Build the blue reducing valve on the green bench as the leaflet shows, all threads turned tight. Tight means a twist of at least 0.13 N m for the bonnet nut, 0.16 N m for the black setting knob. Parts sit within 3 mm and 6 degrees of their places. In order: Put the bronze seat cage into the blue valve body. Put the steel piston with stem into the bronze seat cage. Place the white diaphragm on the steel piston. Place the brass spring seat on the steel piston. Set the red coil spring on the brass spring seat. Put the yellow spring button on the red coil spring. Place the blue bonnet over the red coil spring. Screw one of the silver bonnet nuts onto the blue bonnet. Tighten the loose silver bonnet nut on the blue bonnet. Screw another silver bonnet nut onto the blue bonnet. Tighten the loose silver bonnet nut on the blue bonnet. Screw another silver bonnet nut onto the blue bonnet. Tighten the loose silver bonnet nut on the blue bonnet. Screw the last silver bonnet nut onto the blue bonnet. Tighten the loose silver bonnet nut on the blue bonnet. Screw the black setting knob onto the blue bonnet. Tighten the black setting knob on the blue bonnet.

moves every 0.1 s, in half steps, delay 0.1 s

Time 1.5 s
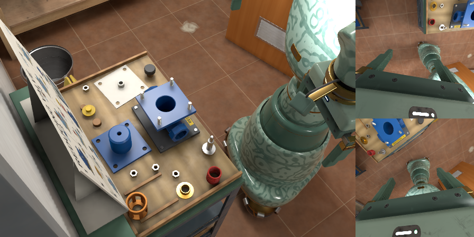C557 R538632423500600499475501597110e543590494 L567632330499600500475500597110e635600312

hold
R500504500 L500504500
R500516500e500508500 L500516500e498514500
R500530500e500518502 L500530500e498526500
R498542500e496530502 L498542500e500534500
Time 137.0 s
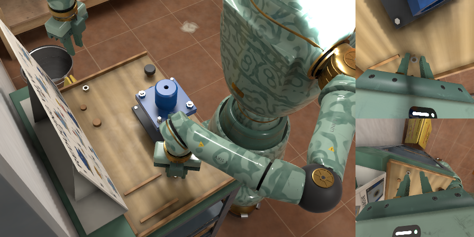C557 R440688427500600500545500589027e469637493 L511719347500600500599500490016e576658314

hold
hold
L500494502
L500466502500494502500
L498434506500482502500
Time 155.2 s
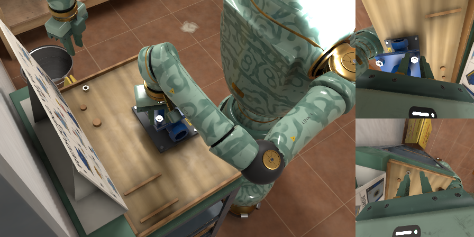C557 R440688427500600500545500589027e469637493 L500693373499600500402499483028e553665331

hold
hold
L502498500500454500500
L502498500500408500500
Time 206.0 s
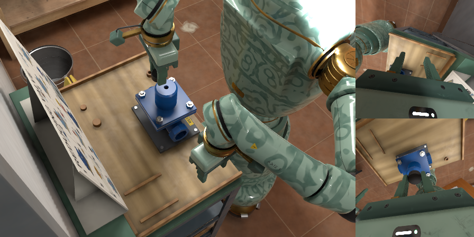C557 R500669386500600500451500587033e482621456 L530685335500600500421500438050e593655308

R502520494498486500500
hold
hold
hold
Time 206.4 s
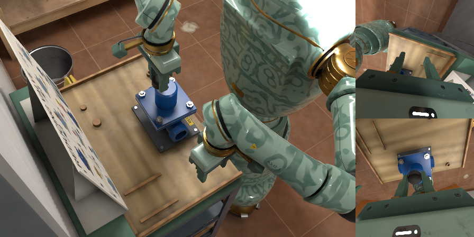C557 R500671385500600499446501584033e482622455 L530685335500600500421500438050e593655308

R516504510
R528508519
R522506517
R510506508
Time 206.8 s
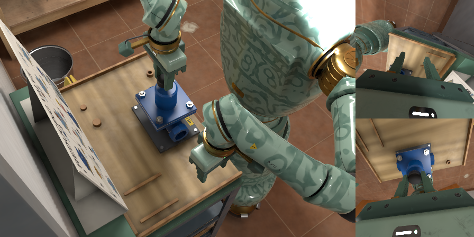C557 R504673388500600499446501584033e481623457 L530685335500600500421500438050e593655308

R504508502
R502508500
R502510502
R502510502500508500500
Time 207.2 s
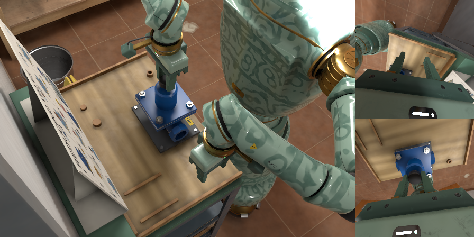C557 R504675388500600499446501584033e480624457 L530685335500600500421500438050e593655308

R500506500500548500500
R500502500500590500500
R500502500500610500500
R500502500502612500500e494514498
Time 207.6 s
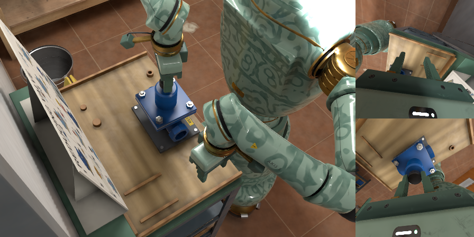C557 R504675388500600499500501600033e480625456 L530685335500600500421500438050e593655308

R500502500502612500500
R500502500502614500500
R500502500502614500500
R500502500502614500500
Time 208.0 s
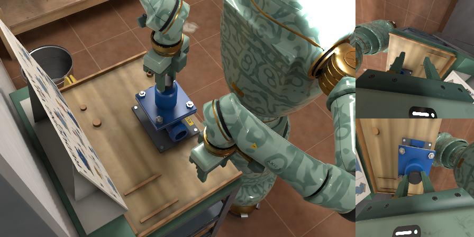C557 R504675388500600499576500566033e479628456 L530685335500600500421500438050e593655308

R500502500502614500500e494520492
R500502500500614500500
R500502500500614500500
R500502500500614500500
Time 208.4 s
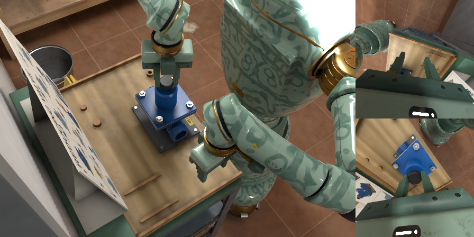C557 R504675388500600500597500475033e478631455 L530685335500600500421500438050e593655308

R500502498500614500500
R500502498500614500500
R500502498500612500500
R500502500500614500500
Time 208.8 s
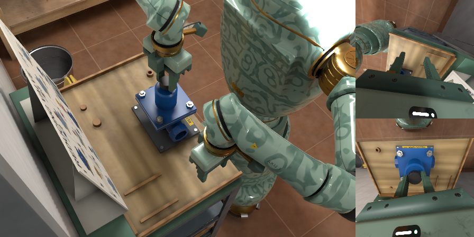C557 R505675388500600499554499416033e477634454 L530685335500600500421500438050e593655308

R500504500500614500500
R500504500502614500500
R500504500502614500500e496528490
R500504500500612500500
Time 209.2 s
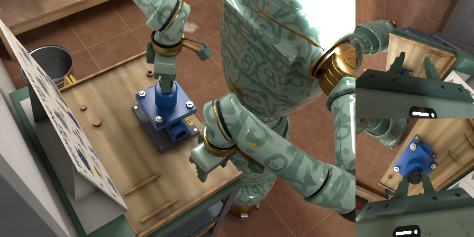C557 R505675388500600499470499405033e476638453 L530685335500600500421500438050e593655308

R500504500500612500500
R500504500502614500500
R500504500500614500500
R500504500500604500500
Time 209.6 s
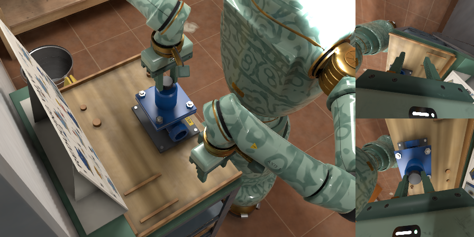C557 R504675388500600499405500469033e476643451 L530685335500600500421500438050e593655308

R500504500500566500500
R500502500500524500500
hold
hold
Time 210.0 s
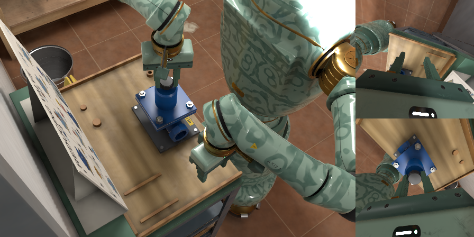C557 R504675388500600499401500488033e476645450 L530685335500600500421500438050e593655308

R500504500500500500511
hold
hold
hold
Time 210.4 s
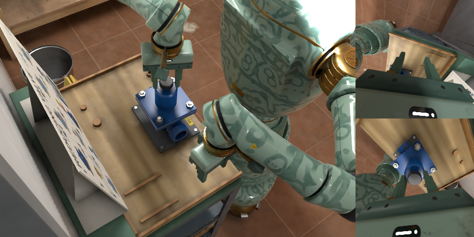C557 R504676388500600499401500488044e476645450 L530685335500600500421500438050e593655308

R502496502500474500500
R502494502500430500500
R500494500500400500500e502478506
R500496500500392500500
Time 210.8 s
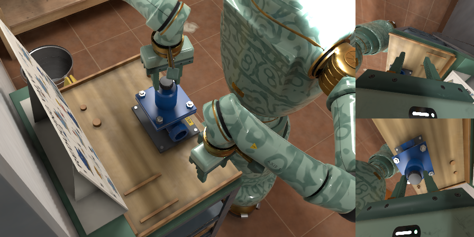C557 R504675388500600500416500445044e476642451 L530685335500600500421500438050e593655308

R500498502500390500500
R500498502500390498500
R500498502500390498500
R500498500498388500500e502486506
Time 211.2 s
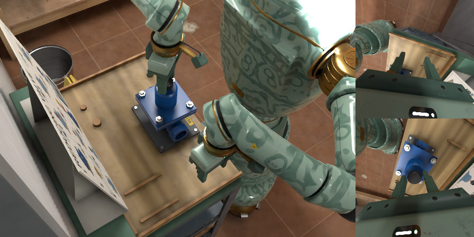C557 R504675388501600500486500401044e476637453 L530685335500600500421500438050e593655308

R502498500498390500500
R502500500500390500500
R502498502500390500500
R500498502498390500500
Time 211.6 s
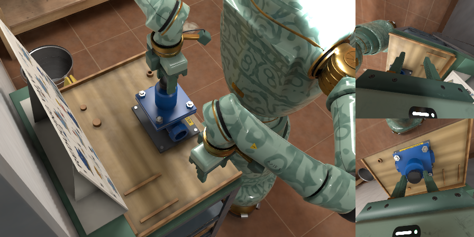C557 R504675388500600500573500431044e477633454 L530685335500600500421500438050e593655308

R500498500498388500500
R500500500500390500500
R502500500500390500500
R502498502500390500500
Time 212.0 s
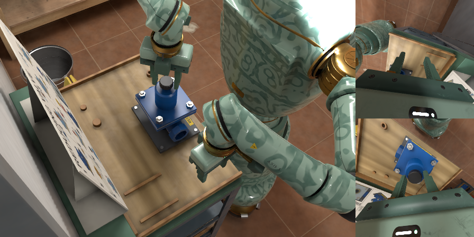C557 R504675388500600500600500508044e478629455 L530685335500600500421500438050e593655308

R500498502500388500500e502494502
R500498500500388498500
R500500500500390498500
R502500502498390500500
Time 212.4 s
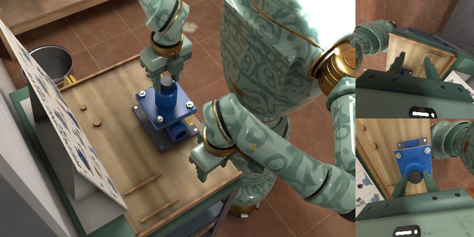C557 R504675388500600500567500574044e479627456 L530685335500600500421500438050e593655308

R502498502498390500500
R500498500500390500500
R500500500500390500500
R502500500500390500500
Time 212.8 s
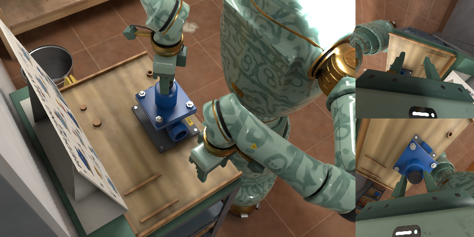C557 R504675388500600499479501598044e480625456 L530685335500600500421500438050e593655308

R500498502500390500500
R500498502500390500500
R500498500500414500460
R502498500500460500460
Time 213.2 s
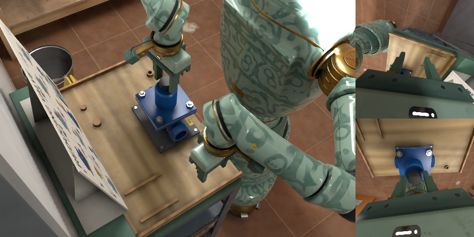C557 R504675388500600500423500564040e481623457 L530685335500600500421500438050e593655308

R502500500500490500460
hold
R500500502500526500500
R500500502500572500500
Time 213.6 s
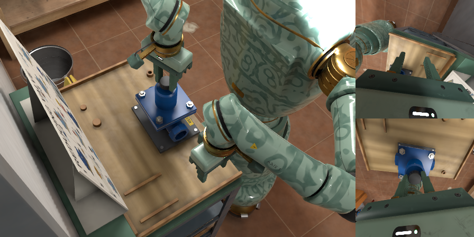C557 R504675388500600499425500566033e481623457 L530685335500600500421500438050e593655308

R502500502500604500500e494512498
R502500502500612500500
R502500502500614500500
R502500500500614500500
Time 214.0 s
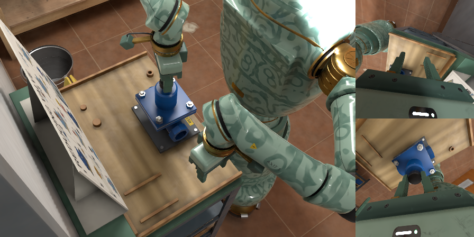C557 R504675388500600499498501600033e480625456 L530685335500600500421500438050e593655308

R502500500500614500500
R502500500500614500500
R502500498500612500500
R502500498500614500500
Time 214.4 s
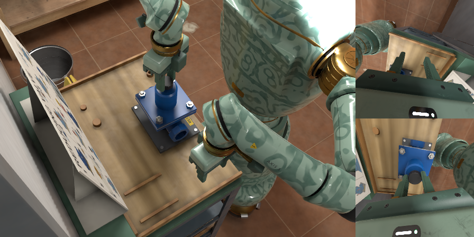C557 R504675388500600499576500566033e479627456 L530685335500600500421500438050e593655308

R502500498500614500500e494518494
R500500498500614500500
R500500498500614500500
R500500496500614500500
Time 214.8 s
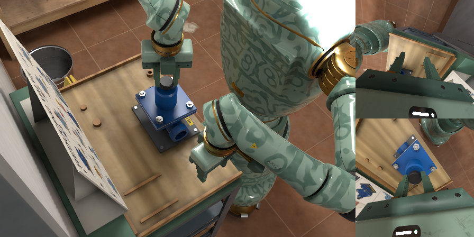C557 R505675388500600499599500485033e478630455 L530685335500600500421500438050e593655308

R500500496500614500500
R498500496500614500500
R498500498500614500500
R498500498500614500500e496520492
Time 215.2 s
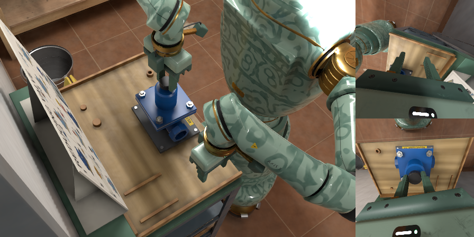C557 R505675388501600499542499409033e477633454 L530685335500600500421500438050e593655308

R498500498500614500500
R498500498500614500500
R498500500502614500500
R498500500502614500500e498524488
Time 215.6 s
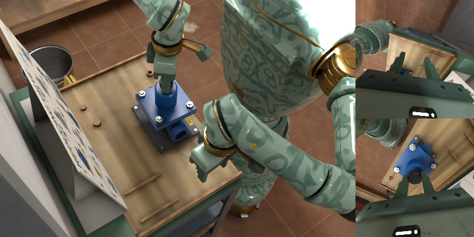C557 R505675388500600499458499409033e476638453 L530685335500600500421500438050e593655308

R498500500502614500500
R498500500502616500500
R498500502502614500500
R498500502500614500500
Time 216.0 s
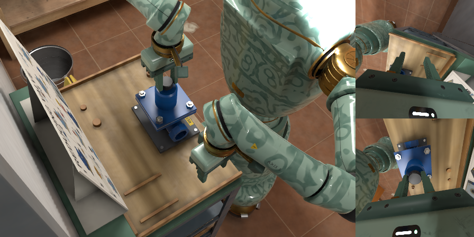C557 R504675388500600499403500474033e476643451 L530685335500600500421500438050e593655308

R500500502500588500511
R500500502500542500500
hold
hold
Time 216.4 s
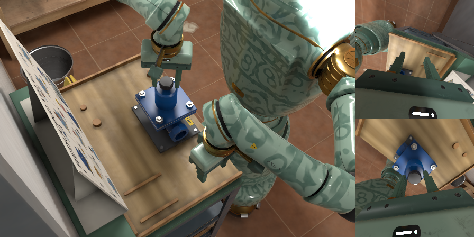C557 R504676388500600499400500504044e475645450 L530685335500600500421500438050e593655308

hold
hold
R502500502500450500500
R502498502500402500500e500486506
R500498500500388500500
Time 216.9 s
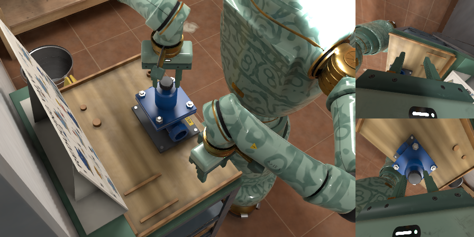C557 R504676388500600499405500468044e476643451 L530685335500600500421500438050e593655308

R500500500500386500500
R500498500500386500500
R500498502500388500500
R500498502498386500500
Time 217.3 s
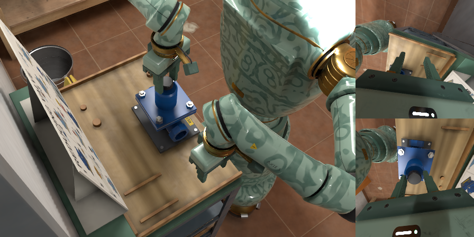C557 R504676388500600500454500411044e476638453 L530685335500600500421500438050e593655308

R500498500498386500500
R502498500500388500500
R502498502500388500500
R502500502500386500500e502488504
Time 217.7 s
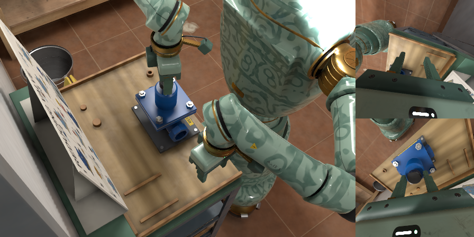C557 R504676388500600500547500412044e477633454 L530685335500600500421500438050e593655308

R500498500500386500500
R500498500500386500500
R502498500500386498500
R500500502500388498500
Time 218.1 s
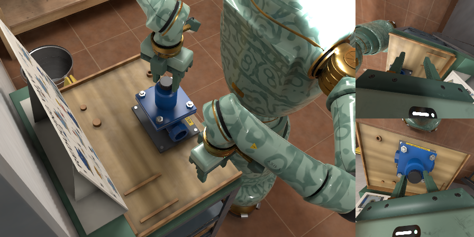C557 R504676388500600500598500480044e478630455 L530685335500600500421500438050e593655308

R500500502498388500500
R500498500498388500500
R502498500500386500500
R502498500500386500500
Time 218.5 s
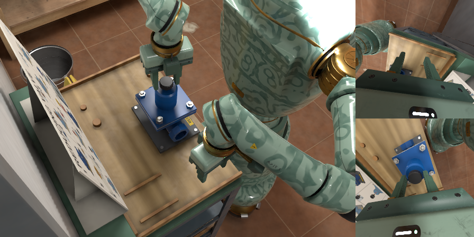C557 R504676388500600500579500562044e479627456 L530685335500600500421500438050e593655308

R502498502500386500500e500500500
R500500502498388500500
R500500500500388498500
R500498500500388500500
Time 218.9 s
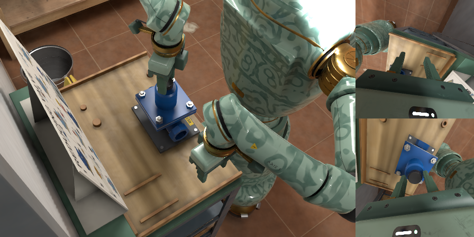C557 R504676388500600500503500600044e479626456 L530685335500600500421500438050e593655308

R502498502500388500500
R500498502500386500500
R500500500500396500460
R502500500500436500460
